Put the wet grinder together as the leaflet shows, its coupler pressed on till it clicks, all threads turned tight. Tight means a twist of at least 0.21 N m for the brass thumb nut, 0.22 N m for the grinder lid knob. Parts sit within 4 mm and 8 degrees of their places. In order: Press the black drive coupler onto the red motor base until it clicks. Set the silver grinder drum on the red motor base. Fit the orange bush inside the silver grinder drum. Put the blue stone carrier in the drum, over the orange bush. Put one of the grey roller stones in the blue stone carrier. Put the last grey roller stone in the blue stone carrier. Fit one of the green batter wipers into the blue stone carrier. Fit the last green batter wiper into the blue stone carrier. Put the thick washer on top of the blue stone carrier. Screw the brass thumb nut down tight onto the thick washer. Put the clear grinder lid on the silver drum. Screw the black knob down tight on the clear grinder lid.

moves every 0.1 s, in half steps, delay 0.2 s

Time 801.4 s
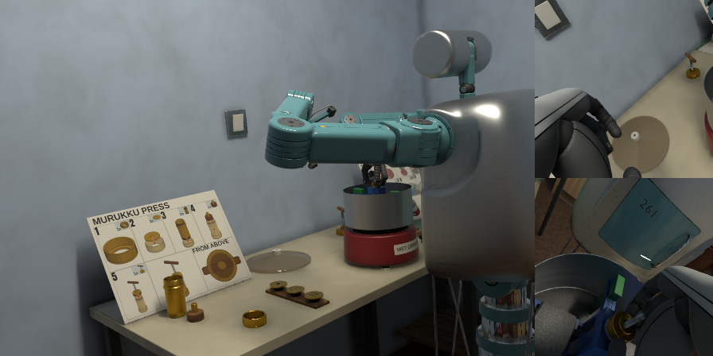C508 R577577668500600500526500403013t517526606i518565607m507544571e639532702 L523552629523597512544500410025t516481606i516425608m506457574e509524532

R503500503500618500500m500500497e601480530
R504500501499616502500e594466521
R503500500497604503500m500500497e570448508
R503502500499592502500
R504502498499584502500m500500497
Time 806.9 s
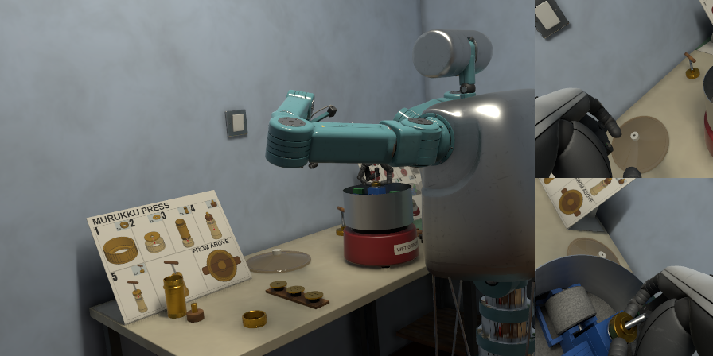C508 R578577669499600499418500557013t516527606i518566608m507545563e650520705 L524552630523597511544500410025t516481606i516425608m506457574e509524532

R501500496503616497500e399438430 Le500498500
R500502497503602497500t501502499i500496499e419452435
R500500497503566497500t500501500i500499500
R500500500501516498500t500499500i500501500
R500500503500454497500t500498500i500501500
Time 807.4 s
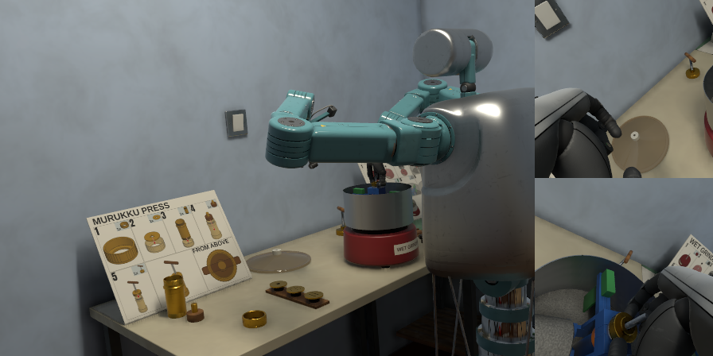C508 R579577669499600500498500600013t516527606i518566608m507545563e629510692 L524552629523597511544500410025t516481606i516425608m506457574e509525532

R500502503498408499500t500497500i500501500e566492539
R500500503498386499500t500497500i500502499
R500500503500382500500t500495500i500505499m500499503
R499502502500382500500i499504500m500500506e608520546
R497500500500384500500t500499500m500498507
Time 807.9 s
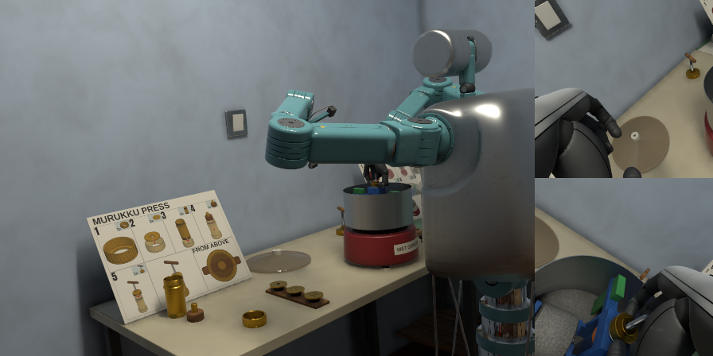C508 R579577669500600499442500582018t516524607i518568607m507545563e646510701 L524552629523597512544500410025t516481606i516425608m506457574e509524532

R497498500500392500500m500500506e582514521
R499500502500400500500t501501500m499500505e560502510
R497500503500410500500
R496500502499418502500m500500503
R494498500499420502500
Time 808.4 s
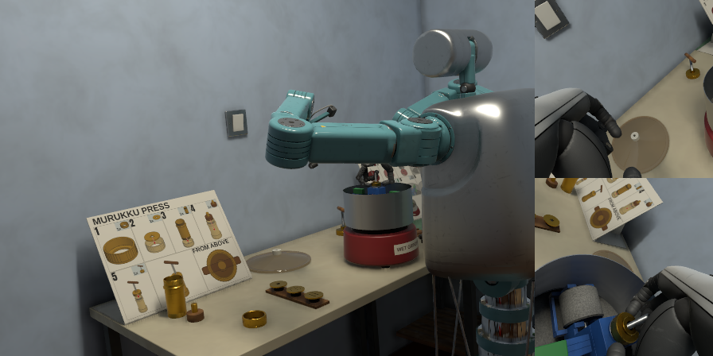C508 R578577669501600500400501500021t516522607i517572608m506544572e664512706 L524552629523597512544500410025t516481606i516425608m506457574e509525532

R496498499499416502500e488570514
R497498497500410500500e473596513
R498502499500404500500
R500500497500394500500
R498500496502386501500
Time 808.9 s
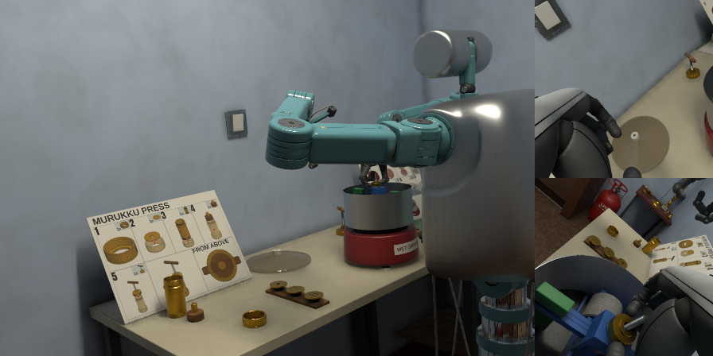C508 R577577669500600500427500432021t517522607i517572608m507543574e660528708 L524552630523597512544500410025t516481606i516425608m506457574e509525532

R498500496500382503500e402516470
R500500497500382500500t500504500i500496500
R501500496501382498500t500505500i500495500e399496452
R501500496503396500500i500495500
R501500498503436500500t500499500i501495500
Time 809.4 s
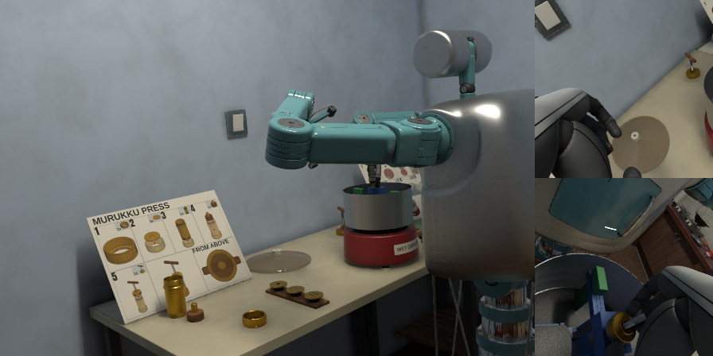C508 R577577668500600499519499402019t517523607i517570608m507543574e636533700 L524552630523597512544500410025t516481606i516425608m506457574e509525532

Rt500497500i501495500
Rt500498500i500499500
Rt500502499i500498499m500500499
R497500503502502501500t500504499i500497498m500500497
R497500503502532501500
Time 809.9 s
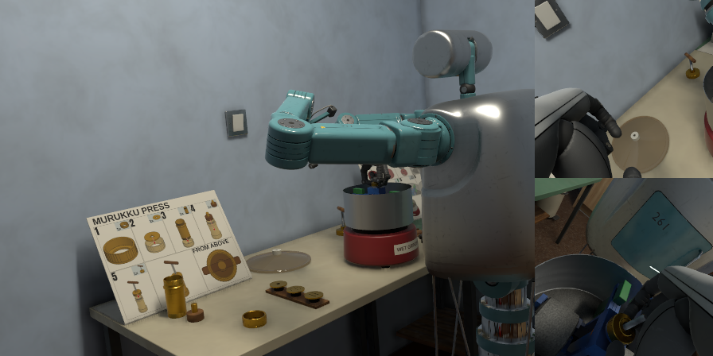C508 R578577668500600499555499416017t517523607i517566608m507543574e629533696 L524552629523597512544500410025t516481606i516425608m506457574e509525532

R497500503500576500500m500500497e558498534
R499500504500604500500t500502499m500500497
R499500504500614500500i501496498m500500497
R500500503500616500500t500503499i501495498m500500497e600490537
R502500504497616500500m500500497
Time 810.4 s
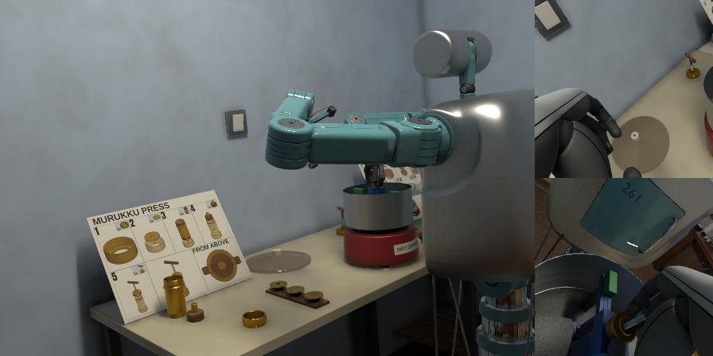C508 R577577668500600501505501400014t517526606i517566608m507544570e644533704 L524552630523597512544500410025t516481606i516425608m506457574e509525532

R502500504499610502500m500500497e589468519
R502500501499602502500m500500497
R502500501499596502500m500500497e551446502
R503500500497590503500
R503500500499584502500
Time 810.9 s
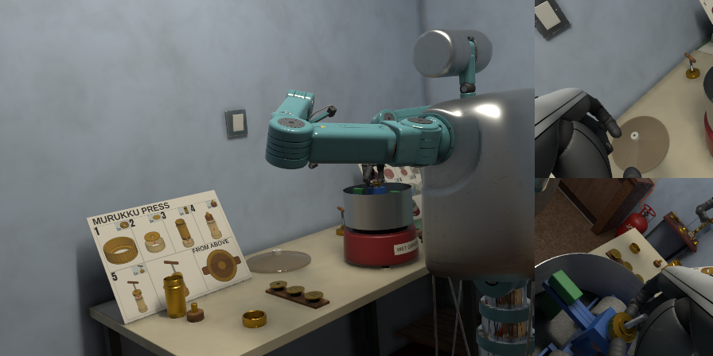C508 R577577669501600501421501439013t517527607i518565607m507544565e663524708 L524552630523597512544500410025t516481606i516425608m506457574e509525532

R504502498498586499500m500501499e497488497
R503502500498594499500
R503500500499602502500
R503500497502608501500
R503502497500612500500e405480473
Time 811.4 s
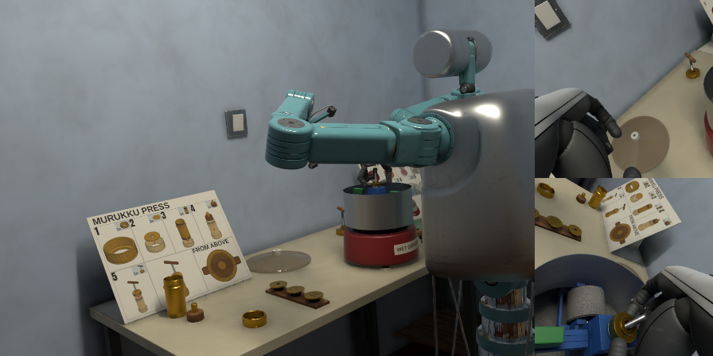C508 R578577670501600499401501514013t516527606i518566608m507545563e661518707 L524552630523597512544500410025t516481606i516425608m506457574e509525532

R501500498500614500500
R501500498501614498500
R501502496503614497500e394470442
R501500496503600497500t501501499i500497499e417460441 Le499500502
R500500497501562498500t501500500i500499500
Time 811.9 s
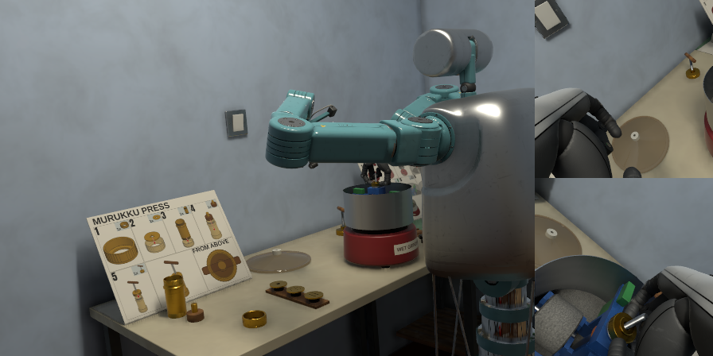C508 R579577669499600499457501590013t516527606i518566608m507545563e637514698 L524552629523597511544500410025t516481606i516425608m506457574e509524532

R500500500501510498500t500499500i500501500
R499500502500448497500t500498500i500501500e535492520
R499502502500404497500t500497500i500502500
R500502503498386499500t500497500i500503500e598500549
R500500503500382500500t499496500i500504499
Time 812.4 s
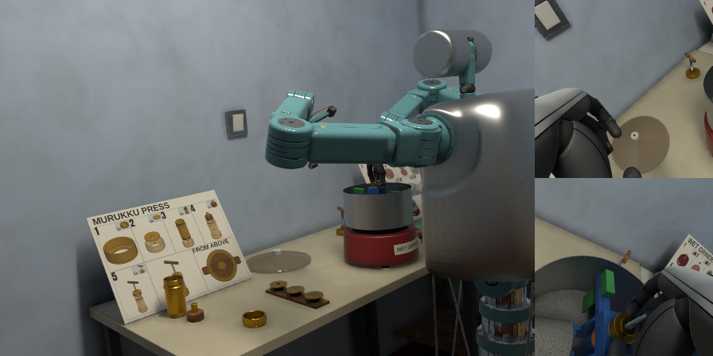C508 R578577669500600500468500595016t516525607i517567608m507545563e638510697 L524552629523597512544500410025t516481606i516425608m506457574e509524532

R499498502500380500500m500500501
R497500500500386500500t500499500m500499505e594524529
R497500500500398500500m500498507e572504515
R497500500499410502500m500499507
R497498500497416500500m500500506
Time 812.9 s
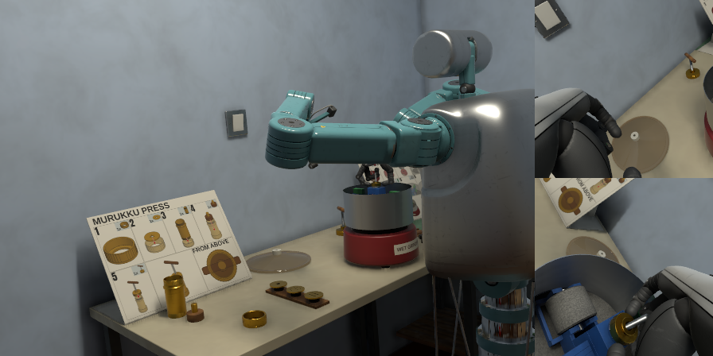C508 R578577669500600500403500523021t516521607i517572607m507544566e662513706 L524552630523597512544500410025t516481606i516425608m506457574e509524532

R497500500497420500500
R496500502499422502500
R496500499502416501500m500500501e484574512
R497500497502406501500e464592508
R500502497500396500500
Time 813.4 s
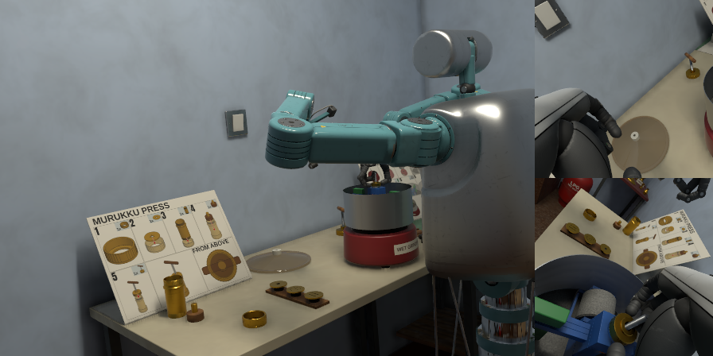C508 R577577670500600500412500452021t516522607i517572607m507543573e663522708 L524552629523597512544500410025t516481606i516425608m506457574e509524532

R500500497500390500500
R500500494500384500500
R501500496500382500500e398508464
R500500497502382501500t501504500i500497501m500500501e398488456
R500500497502382501500t501505500i500496501
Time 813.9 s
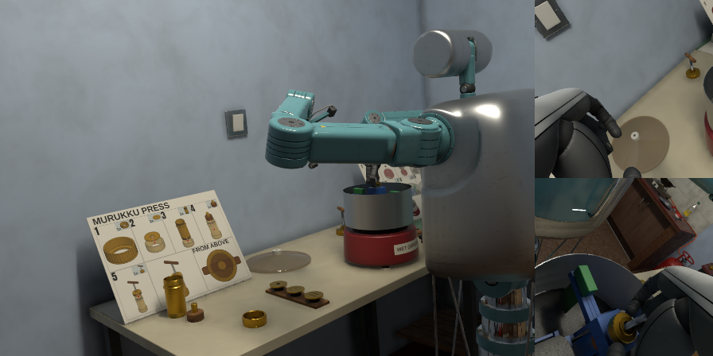C508 R577577668500600499488499401021t516522607i517572607m507543574e643534704 L524552630523597512544500410025t516481606i516425608m506457574e509524532

R501500498503396500500i500496501e420486452
R500500500503438500500t500499500i500495500
Rt500498500i501495500
R502500501503496500500i500499500
Rt500501499i500498498m500500499
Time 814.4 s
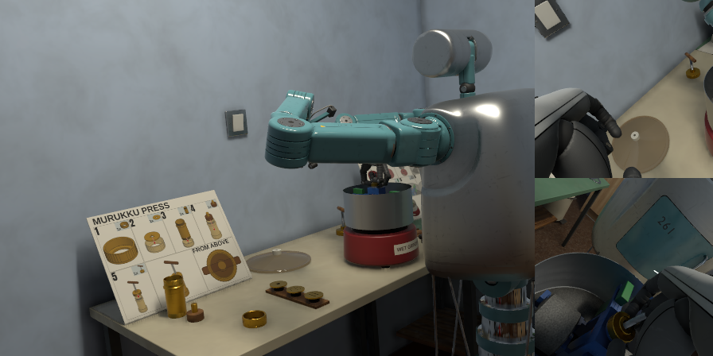C508 R577577668500600498563499422015t517525607i517567608m507543574e628531695 L523552629523597512544500410025t516481606i516425608m506457574e509524532

Rt500504499i500496498m500500497
Rt500505498i501495497
R500500503502512501500t500504499i501495498m500500497
R500502503500552500500m500500497
R499502504500592500500t501505499i501494498m500500497e571504543
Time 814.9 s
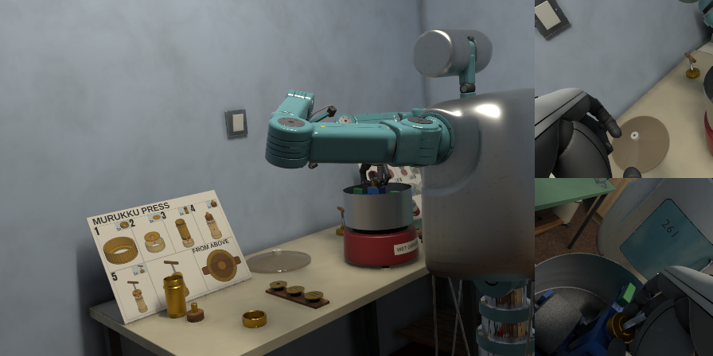C508 R578577668500600500563500422014t517526606i517566607m507543572e628531695 L524552629523597512544500410025t516481606i516425608m506457574e509524532

R499500504500614500500i501493498m500500497
R502500504500618500500m500500497e602494547
R502500504497620500500m500500497
R503500503497618500500
R503500503499612502500i501494498m500500497e588468518
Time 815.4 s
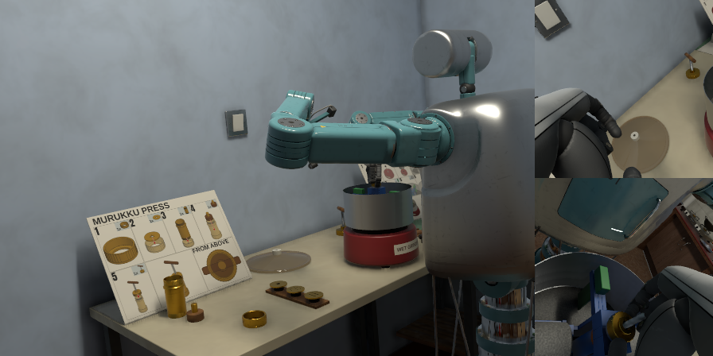C508 R577577669500600501483501401012t516527606i517565607m507543567e649531706 L524552630523597512544500410025t516481606i516425608m506457574e509524532

R503502500499606502500e571434506
R503502500499596502500e546404493
R504502498499584502500m500501499
R504502498499578502500e510428482
R505502497497578500500
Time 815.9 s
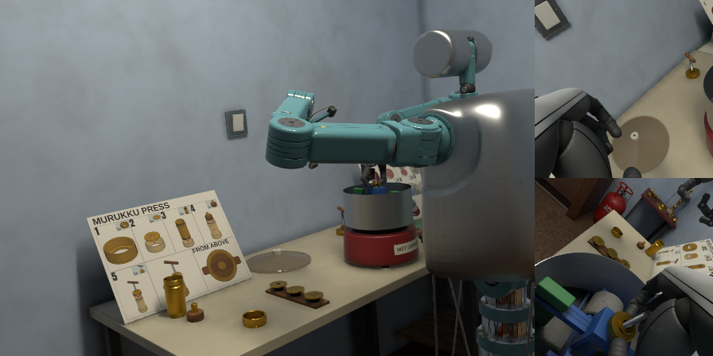C508 R577577670500600501411501454012t516527606i517565608m507543564e664514706 L524552630523597512544500410025t516481606i516425608m506457574e509524532

R504502495498578499500
R504502495500578500500
R501502496502590501500
R501502496502606501500e420482476
R501500496500616500500e399474460
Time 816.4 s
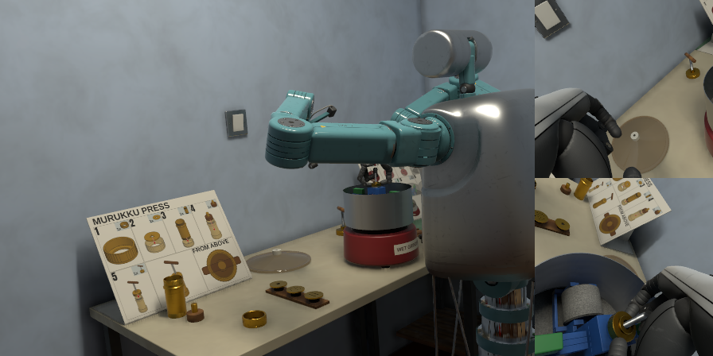C508 R578577670501600500402501522012t516527606i517566608m507544563e659507703 L524552630523597511544500410025t516481606i516425608m506457574e509524532

R501500496500618500500
R500502494502618501500e393486444
R498502496503618500500i501494498m500501499
R498500496503588500500t501502499i500497499
R497500497501546498500t500499500i500501500m500499500
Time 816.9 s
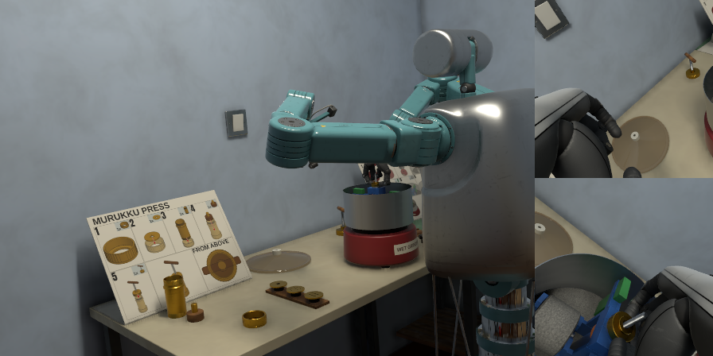C508 R579577669499600499467501594013t516527606i517565608m507544563e634503692 L524552630523597511544500410025t516481606i516425608m506457574e509524532

R497502500500484500500m500499501
R496502502500428500500t500498500i500501500
R497502503500392500500t500497500i500501500e583498548
R500500503500384500500t500495500i500504500
R499498502500382500500t500495500i499505499m500499505e607510548
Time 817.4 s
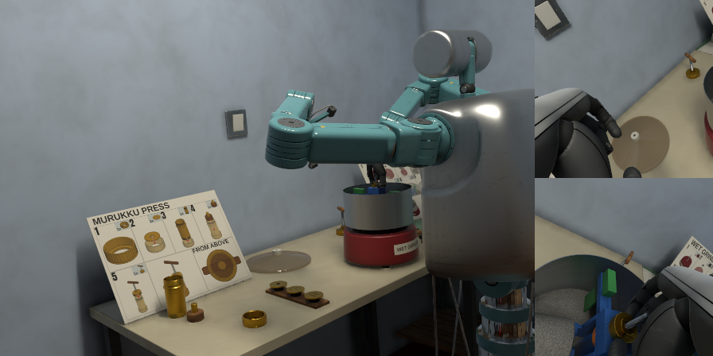C508 R578577669500600500464500593015t516525607i517567608m507544564e639504695 L523552629523597512544500410025t516481606i516425608m506457574e509524532

R497500500500382500500t501497500m500499507
R497500500499392502500t501500500i500501500m500499507
R499500502499406502500m500500506e560504513
R497500500499416502500
R497498500500422500500
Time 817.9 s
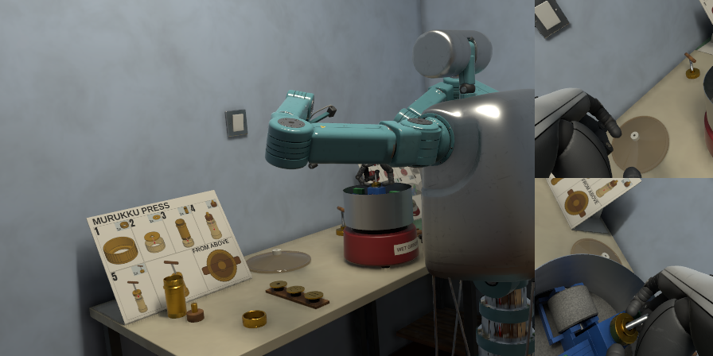C508 R578578669501600500402501520021t516521607i517572607m507543571e661507704 L524552630523597512544500410025t516481606i516425608m506457574e509524532

R497500500500426500500
R496500502499428502500m500501501e501562520
R496500499499422502500e492598525
R500500497500408500500e473614519
R500500497502398501500
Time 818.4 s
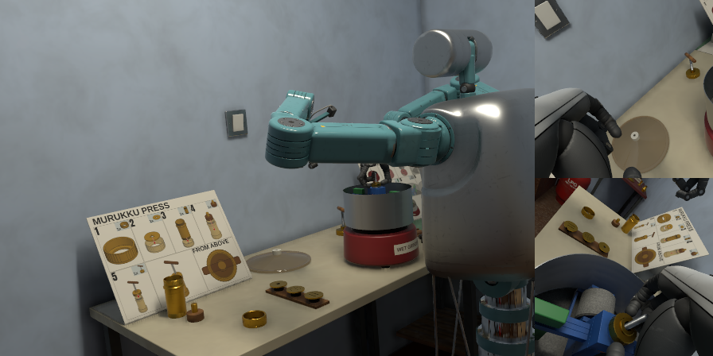C508 R577577669500600500411500454021t517522607i517572608m507543574e663518707 L524552629523597512544500410025t516481606i516425608m506457574e509524532

R500500497500390500500
R498500496500384500500t500504500i500496500
R500500494500382500500t500505500i500495500e397516466
R500500497502396501500i500495500
R500500497502436501500t501500500i500495500
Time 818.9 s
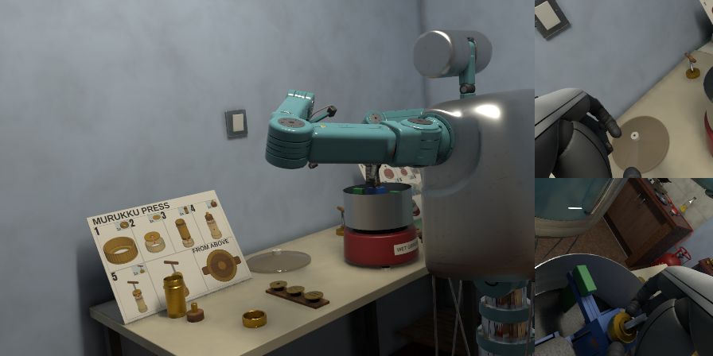C508 R577577669500600499485499401019t517523607i517570608m507544574e644532704 L524552630523597512544500410025t516481606i516425608m506457574e509524532

Rt500498500i500499500
Rt500500499i500498499m500500499
Rt500504498i501497498m500500497
Rt500503499
Rm500500497
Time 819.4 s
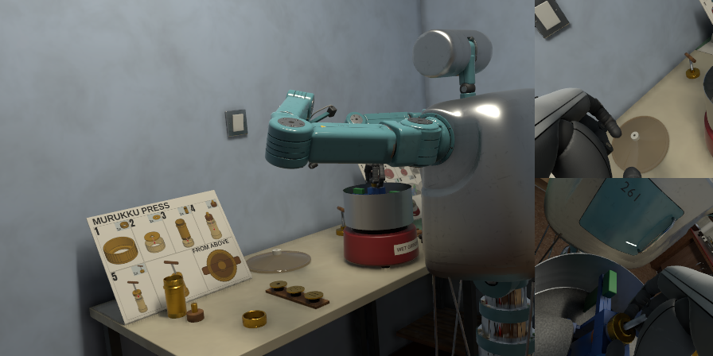C508 R577577668499600499523500403016t517524606i517566608m507544574e637533701 L524552630523597512544500410025t516481606i516425608m506457574e509524532

R500500500500512500500t500502500i500497499m500500497
R500500503500552500500m500500497e545494521
R500500503500588500500m500500497
R500500503500606500500t500502499i501496499m500500497e591486532
R500502503500610500500t500502499i501495499m500500497
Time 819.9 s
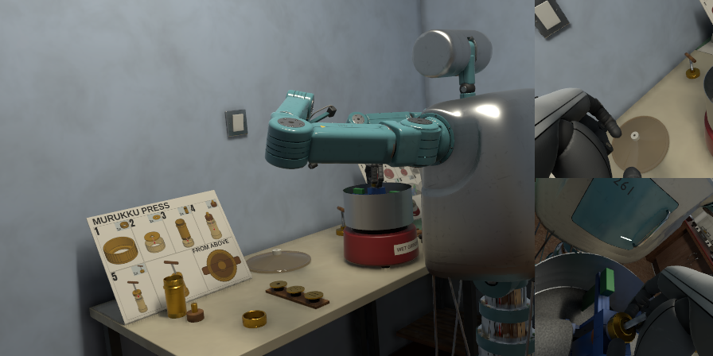C508 R577577669500600500499500400014t517526607i517566607m507544569e645532704 L523552630523597512544500410025t516481606i516425608m506457574e509524532

R500500503499608502500t501503498m500500497e583466517
R502500501499602502500t501504498i501494498m500500497
R503500500497594500500i501493497e548440500
R503500500497586500500t500505498i501492497m500501498
R503502500498582499500e514468496
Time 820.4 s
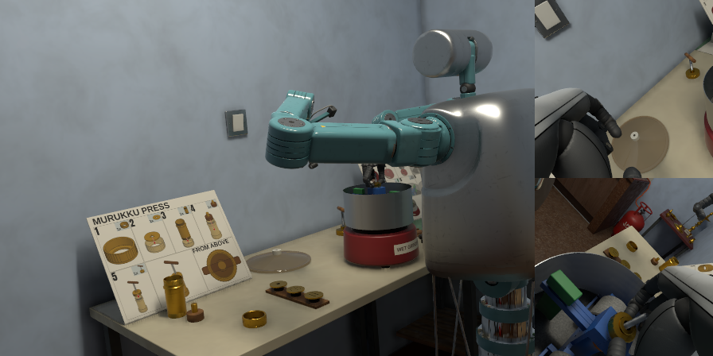C508 R577577670500600501419500441013t517527606i518565608m507544564e664522708 L524552630523597512544500410025t516481606i516425608m506457574e509524532

R504502498500582500500e499510502
R503500500500586500500i501493497e483530504
R503500500500594500500
R501502498500604500500
R501502498501610498500
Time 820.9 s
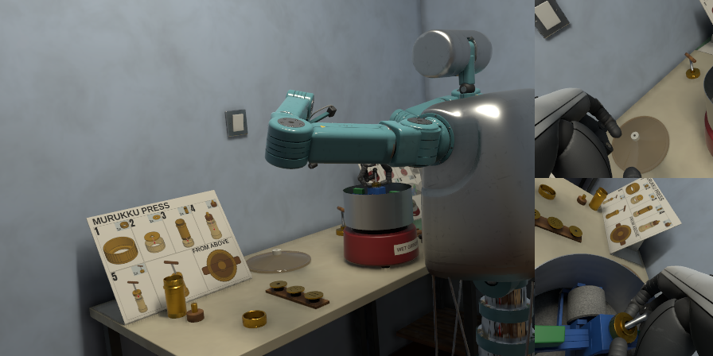C508 R578577670500600499401500511013t516527606i517566608m507545563e662521708 L524552630523597512544500410025t516481606i516425608m506457574e509524532

R501500498501608498500e397476466
R500500497503576500500
R498500496503534500500
R497500497501510498500t506504498
hold
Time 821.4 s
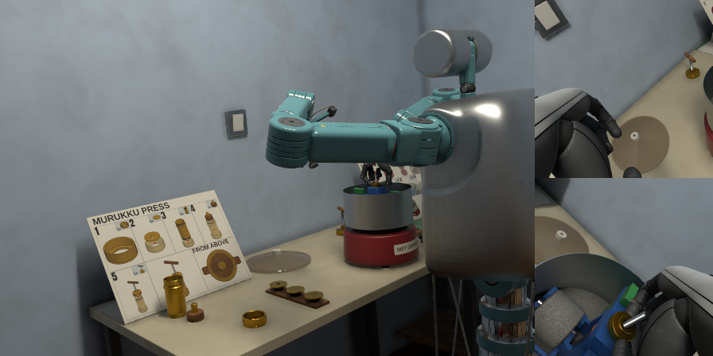C508 R579577670499600500438500579012t513528606i518565607m507545563e645518702 L524552630523597511544500410025t516481606i516425608m506457574e509524532

hold
Rt504502499i501496499
Rt500501500i500499500
Rt499499500i500501500
Rt499498500
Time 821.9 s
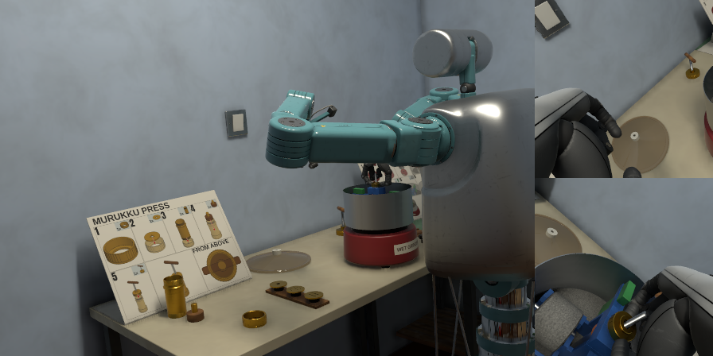C508 R579577669499600500439500580013t514528606i518566608m507545563e644518702 L524552630523597512544500410025t516481606i516425608m506457574e509524532

Rt500497500i500501499
Rt500497500i500502499
R500500500t500493500i499507500m500499503
Rt502494500m500499506
Rt503497500
